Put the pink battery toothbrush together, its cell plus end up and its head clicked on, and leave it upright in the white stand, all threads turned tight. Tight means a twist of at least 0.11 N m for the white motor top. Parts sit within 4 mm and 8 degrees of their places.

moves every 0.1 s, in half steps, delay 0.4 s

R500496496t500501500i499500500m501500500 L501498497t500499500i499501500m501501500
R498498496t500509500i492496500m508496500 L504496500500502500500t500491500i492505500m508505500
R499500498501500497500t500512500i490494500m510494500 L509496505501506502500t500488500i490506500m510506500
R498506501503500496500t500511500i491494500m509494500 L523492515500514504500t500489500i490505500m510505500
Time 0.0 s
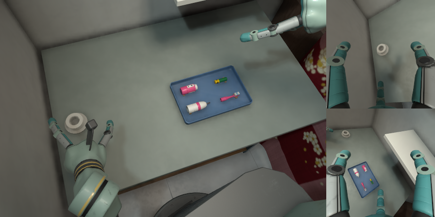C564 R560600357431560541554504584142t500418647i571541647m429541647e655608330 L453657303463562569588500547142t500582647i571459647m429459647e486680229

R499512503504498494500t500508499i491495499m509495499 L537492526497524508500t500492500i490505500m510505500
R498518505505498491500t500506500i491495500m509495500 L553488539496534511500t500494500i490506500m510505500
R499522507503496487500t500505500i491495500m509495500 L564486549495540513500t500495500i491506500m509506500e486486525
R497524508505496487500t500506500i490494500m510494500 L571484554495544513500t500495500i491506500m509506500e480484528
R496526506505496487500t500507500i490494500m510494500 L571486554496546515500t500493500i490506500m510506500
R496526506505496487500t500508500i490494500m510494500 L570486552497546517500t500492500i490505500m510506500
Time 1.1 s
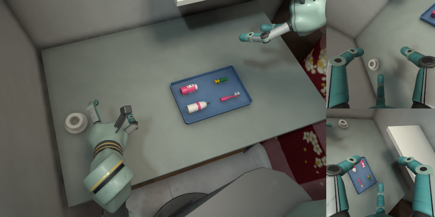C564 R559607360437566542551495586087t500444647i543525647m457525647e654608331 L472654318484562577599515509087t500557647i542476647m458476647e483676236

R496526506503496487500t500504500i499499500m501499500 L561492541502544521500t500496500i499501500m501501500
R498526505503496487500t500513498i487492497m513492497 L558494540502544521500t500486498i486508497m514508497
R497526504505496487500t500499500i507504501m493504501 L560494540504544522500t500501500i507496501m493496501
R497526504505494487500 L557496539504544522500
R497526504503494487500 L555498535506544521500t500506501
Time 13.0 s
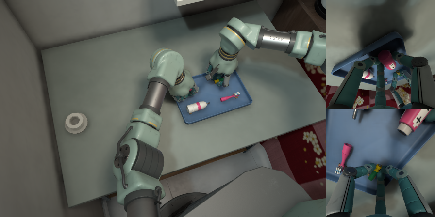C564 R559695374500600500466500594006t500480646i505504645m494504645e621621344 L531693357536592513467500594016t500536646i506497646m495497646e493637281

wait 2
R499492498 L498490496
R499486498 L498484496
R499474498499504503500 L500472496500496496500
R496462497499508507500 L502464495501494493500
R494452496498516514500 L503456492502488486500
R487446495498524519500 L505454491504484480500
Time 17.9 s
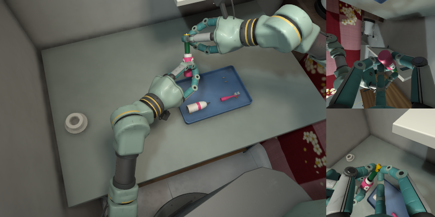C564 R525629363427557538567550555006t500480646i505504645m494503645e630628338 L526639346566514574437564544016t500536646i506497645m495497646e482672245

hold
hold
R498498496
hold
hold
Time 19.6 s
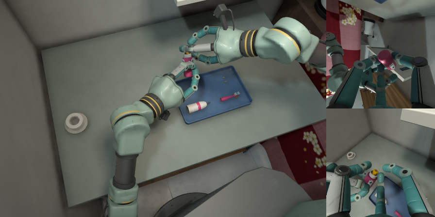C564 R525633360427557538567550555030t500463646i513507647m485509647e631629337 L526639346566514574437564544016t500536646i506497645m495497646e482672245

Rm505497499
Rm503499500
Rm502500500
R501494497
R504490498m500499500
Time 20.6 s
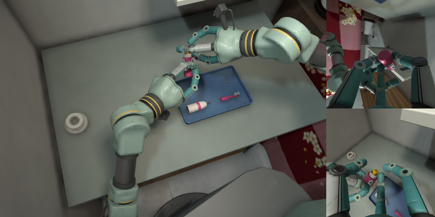C564 R526632360427557538567550555033t500456647i513507647m488508647e632629337 L526639346566514574437564544016t500536646i506497645m495497646e482672245

R523504511514466479500 L483508506
R521520507515462477500 L481510507
R520536504515460477500 L479508508
R516548496515458477500 L479508508
R514558493516458479500 L479508508
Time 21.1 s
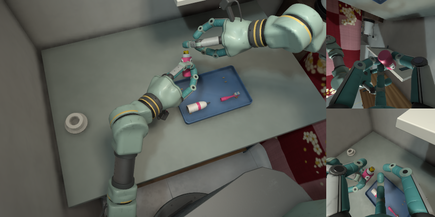C564 R530629362428561532564542564034t500455647i513507647m487508647e636623338 L525640347566514574437564544016t500536646i506497645m495497646e481671245

R512566488516456479500 L481510507
R511572486515456481500 L481508507
R511578481515456481500 L481510507
R510582479513456482500 L481508507
R509584478513454482500 L483510506
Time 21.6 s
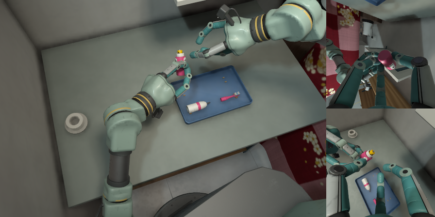C564 R534640362431570517545523586034t500455647i513507647m487508647e639621337 L520643349566513574437564544016t500536646i506497645m495497646e479671245

R506582477513454482500e487520500 L483508506
R505582475513454482500e482526500 L483508506
R506582472512454483500e480524501 L483508506
R506580472511452486500 L483508506
R508576471511452486500 L483508506500498500500
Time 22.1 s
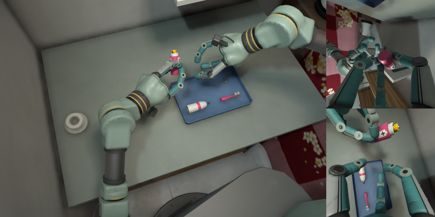C564 R536655358437577505520511597034t500455647i513507647m487508647e640623336 L517645351566514574437564544016t500536646i506497645m495497646e478670245

R506568472509454487500 L483506506
R507560474507458488500 L485506505
R505546479506466490500 L487504504
R505532484505474493500 L491502500
R503518487 L495500498
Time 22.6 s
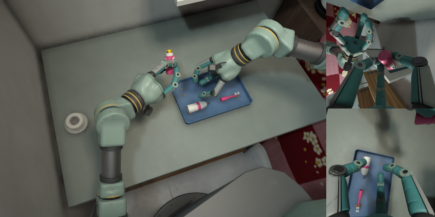C564 R538673353446584491487502599034t500455647i513507647m487508647e636627336 L514647353565514574437564544016t500536646i506497645m495497646e477669245

hold
R500500496500498500500
hold
hold
hold
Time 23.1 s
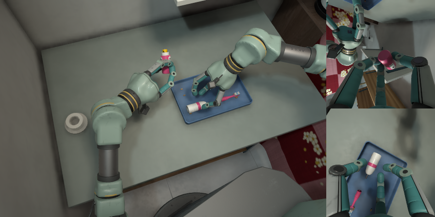C564 R539682349454587484467500594034t500455647i513507647m487508647e634628337 L511649354565514575437564543016t500536646i506497645m495497646e476669245

hold
Re492516497
Re491530491
Re488544486
Re486546485
Re483546484
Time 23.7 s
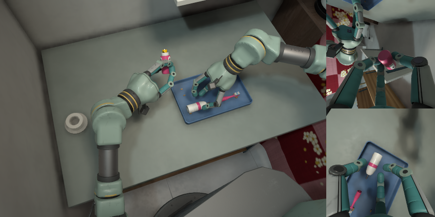C564 R539682349454587484466500594034t500455647i513507647m487508647e633628337 L511649354565514575437564543016t500536646i506497645m495497646e476669245

Re484538486
hold
hold
hold
hold
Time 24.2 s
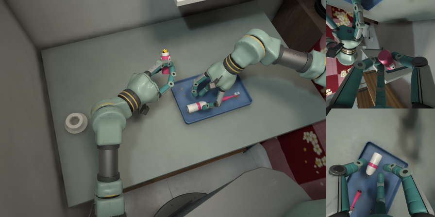C564 R539682349454587483466500594034t500455647i513507647m487508647e632637333 L511649354565514575437564543016t500536646i506497645m495497646e476669245

R496506497
R494518496
R490534494502502499500
R488544495
R488546493
R490540494
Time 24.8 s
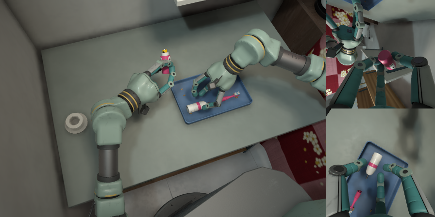C564 R539683349454587483466500594034t500455647i513507647m487508647e631639332 L511649354565514575437564543016t500536646i506497645m495497646e476669245

R493530495
R496518496
hold
hold
hold
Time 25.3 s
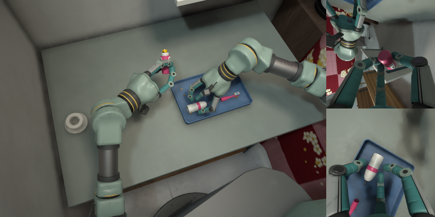C564 R537692349454587484467500594034t500455647i513507647m487508647e629643331 L511649354565514575437564543016t500536646i506497645m495497646e476669245

Rt500504500i496498500m504498500 Lt500480493i478512483m522513482
Rt500505500i495497500m504497500 Lt500474490i472516476m528516475
Rt500505500i495497500m504497500 Lt500473489i473516475m528517474
Rt500505500i495497500m505497500 Li472516475
Rt500505500i495497500m505497500
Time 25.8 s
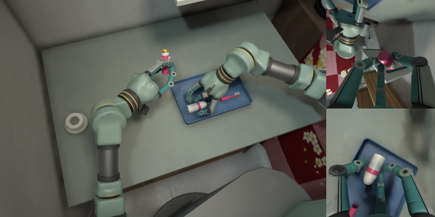C564 R537693349454587484467500594031t500457647i512507647m488507647e629644330 L511649354565514575437564543014t500536646i504497645m496497645e476669245

Rt500505500i495497500m505497500
Rt500505499i493496496m507496496
Rt500515495i481489485m518489486
R499492498t500525490i471483473m528484474
R499486498t500528489i469483471m530483472
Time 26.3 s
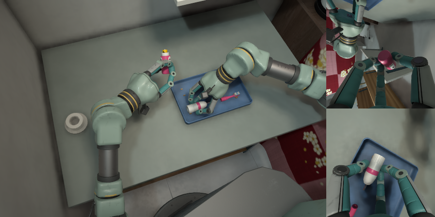C564 R537693349454587484467500594019t500463647i507504648m493504648e629644330 L511649354565514575437564543014t500535646i505498645m495498646e476669245

R501468497501498497500t500528489i469483472m530483473 L503502492501504502500
R505452497504494494500 L507508488503510501500
R510434497508488485500 L515520477502520504500
R515422499512484479500e481446538 L523528466504530503500e492496502
R521412498514480473500 L529536454503538505500e490494503
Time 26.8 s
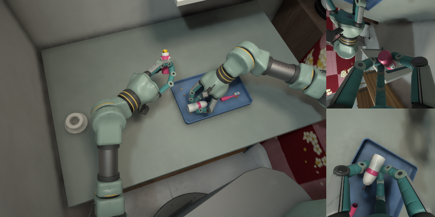C564 R537691349454588484467500594015t500464646i505502646m495502646e629643331 L512649354566514574437564544014t500535646i505498645m495498646e476669245

R529410499516478470500 L533542450503544505500
R531410496517478467500 L536544446503548505500
R531416496517478467500 L539542447503550505500
R530422492515480468500e469406537 L540540446503550505500
R526432489515480468500e468404534 L540538446501548506500
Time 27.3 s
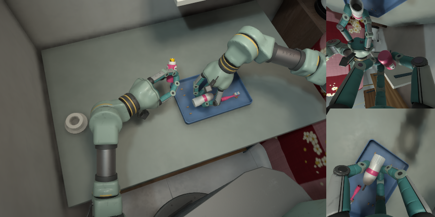C564 R541677349469594487456498590015t500464646i505502646m495502646e626631338 L517655347579515560446562557014t500535646i505498645m495498646e474668245

R522442485515482468500e461404530 L543536447500548504500
R515454481514484466500e452416526 L541536448497548504500
R506468477513486467500e442422522 L543534447496548502500
R498482474511488468500e436434519 L540530451496548502500
R489496474510492471500e434448515 L539526456496542502500
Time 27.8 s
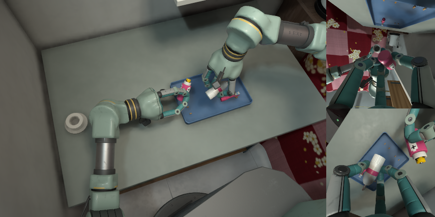C564 R547662348493600496443499582015t500464646i505502646m495502646e621612346 L525665336594517529466559573014t500535646i505498645m495498646e473665249

R488504475508494476500e431464510 L531520464496536502500
R486506480505496484500e447478506 L522512473496524502500
R489506483504498489500e462486503 L513506482498516501500
Re479494502 L505502488
hold
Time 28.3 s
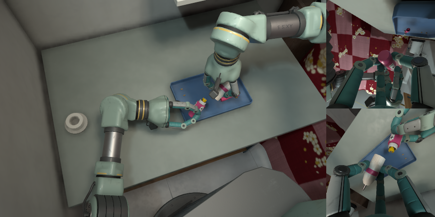C564 R548659344515599504437506578015t500464646i505502646m495502646e609599349 L534672326598519498490561578014t500535646i505498645m495498646e475661256

hold
hold
R497500495
R496502493501500502500
R495508489499500503500
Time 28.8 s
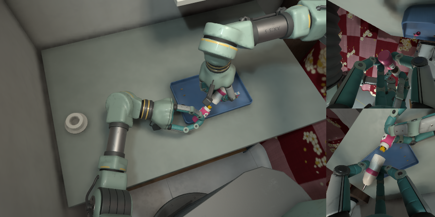C564 R547660342519598506437508577015t500464646i505502646m495502646e604597350 L536673324598519491495562578014t500535646i505498645m495498646e476659258

R493510486499502503500
R490512485499502503500
R488512484
R487512487
R487510487
R489508487
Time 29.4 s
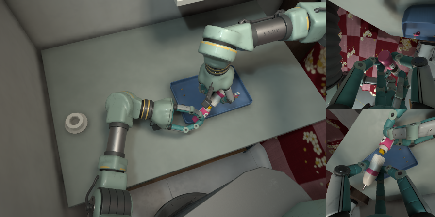C564 R546662341518598505437507578015t500464646i505502646m495502646e604599350 L536673324598519491495562578014t500535646i505498645m495498646e476659258

R490508489496504497500
R495506494489510492500
R496506497483520484500
R498506501477526480500
R498506501475528477500
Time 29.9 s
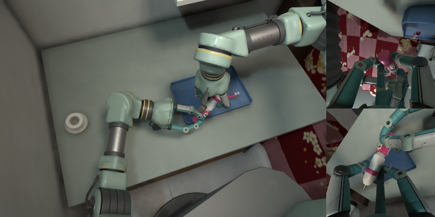C564 R543665338518598504438508578015t500464646i505502646m495502646e601601350 L535673324598519491495562578013t500535646i504497645m496497645e476659258

R499504503477526480500
R500502500481520485500
R499500498488512490500
hold
hold
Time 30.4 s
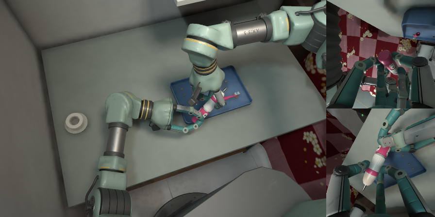C564 R543666339530594486453527584015t500464646i505502646m495502646e595602350 L535673324598519491495562578014t500535646i505498645m495498645e476659258

hold
Rt500521493i476486481m524487481
Rt500507498i491495495m509495495
Rt500499500i501500500m499500500
Rt500498500i502501500m498501500
Rt500498500i503501499m498501499
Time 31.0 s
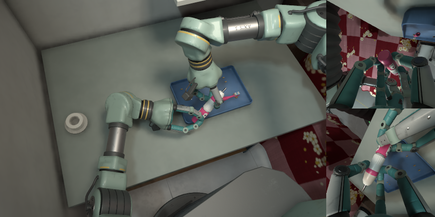C564 R543666339533592480459533585015t500464646i505502646m495502646e594602350 L535673323598519491495562578014t500535646i505498645m495498646e476659258

R500498496t500497500i503502499m497502499
Rt500488500i519511500m484510500
Rt500484500i527516500m474515500
Rt500490500i523513501m478513501
Rt500499500
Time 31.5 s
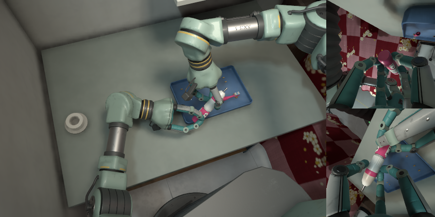C564 R543666339533592480459533585023t500460646i508504646m491504646e594602350 L536673324598519491495562578014t500535646i504498645m495498646e476659258

Rt500505500i505503500
Rt500507500
Rt500507500m499501500
Rt500507500
Rt500507500
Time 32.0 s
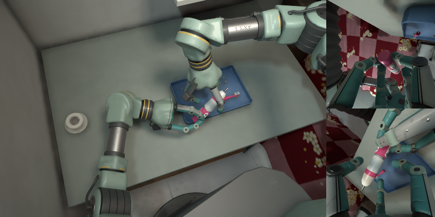C564 R543666339533592480459533585069t500450646i533519647m467519647e594602350 L536673324598519491495562578014t500535646i504498645m495498646e476659258

hold
hold
R501496497499502503500
R501496497497504508500
R504494498492506515500
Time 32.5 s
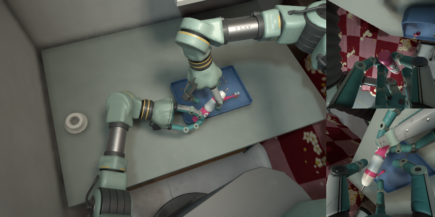C564 R543666339533592480459533585063t500460646i534520647m466519647e594602350 L536673324598519491495562578014t500535646i504498645m495498646e476659258

R505494497489508523500
R507494496486512529500
R509494496484514535500
R509494496481516538500
R510492497482516540500e583546483
R510494497482516540500
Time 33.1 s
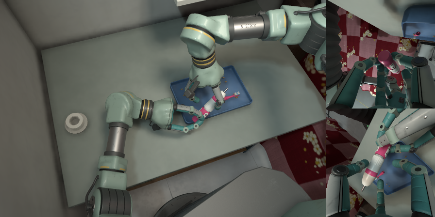C564 R544666339524594475459533585062t500461646i534520647m466519647e601605349 L536673324598519491495562578014t500535646i504498645m495498646e476659258

R510494497482514540500
R508496498482514540500
R508496498482514540500
R510498497482516540500
R512498496482516540500
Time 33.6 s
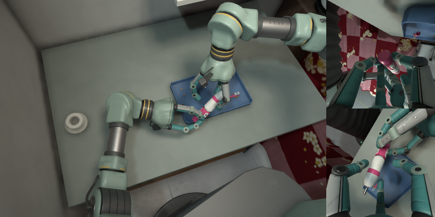C564 R545665338491592461459533585062t500461646i534520647m466519647e619614346 L536673324598519491495562578014t500535646i504498645m495498646e476659258

R513498494482516540500
R512496492482516540500
R511496490485514537500
R511496490485512532500
R507498492489510523500
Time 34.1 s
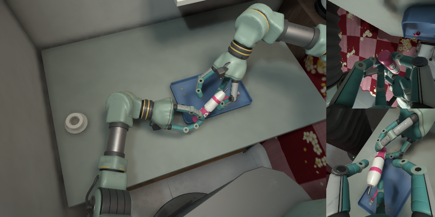C564 R546665338464581453459532585062t500461646i534520647m466519647e634621339 L536673324598519491495562578014t500535646i504498645m495498646e476659258

R505498493493508517500
hold
hold
hold
hold
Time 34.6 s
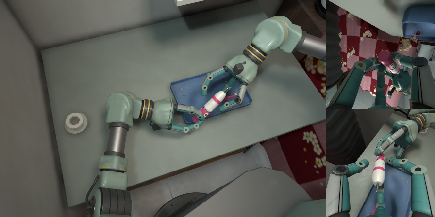C564 R547664337442564449460531586062t500461646i534520647m466519647e644625333 L536673324598519491495562578014t500535646i504498645m495498646e476659258

hold
R498498496504496503500t500504500i496498500m504498500
R498498496505492506500t500505500m505498500
R498498496509490509500t500505500i496498500m505498500
R500496496509490509500t500505500i496497500m505497500
R501496497507492505500t500505500i496497500m504497500
R501496497t500505500i496498500m504497500
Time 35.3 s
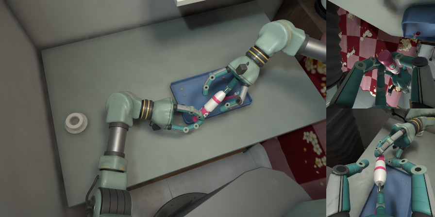C564 R548664336440562450459530586059t500463646i532519647m468519647e644625332 L536673324598519491495562578014t500535646i504498645m495498646e476659258

Rt500505500i496498500m505497500
Rt500505500i496498500m505497500
Rt500505500i496498500m505497500
Rt500505500i496498500m505497500
Rt500505500i496498500m505497500
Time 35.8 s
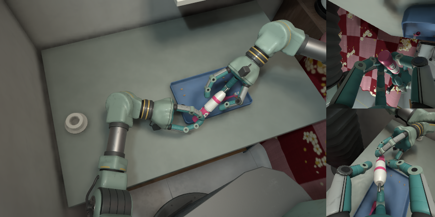C564 R548664336440562449452524585044t500471646i527515647m474515647e644625332 L536673324598519491495562578014t500535646i504498645m495498646e476659258

Rt500505500i496497500m505497500
Rt500505500i496497500m502499500
R498498496499502498500t500499500i496497500m500500499
R498498496488514488500t500499500i496498500
R498498496472530476500t500503499i498499499m504497498 L501496497503498501500
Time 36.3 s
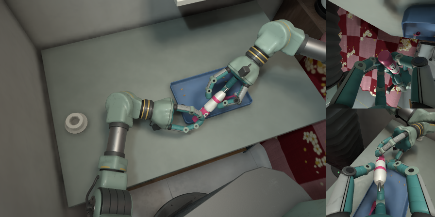C564 R548664336440562449452524585029t500478647i521512647m481511647e644625332 L536673324598519491495562578014t500535646i504498645m495498646e476659258

R500498496451552460500t500508498i494497497m509494497 L501496497504496503500
R500498496435568445500t500510496i491495495m512492495 L502496495506494504500
R500498496423580435500i490495495 L502496495506494504500
R498496496419584431500 L502496495506494504500
R498496496419586431500t500508497 L500498496504494504500
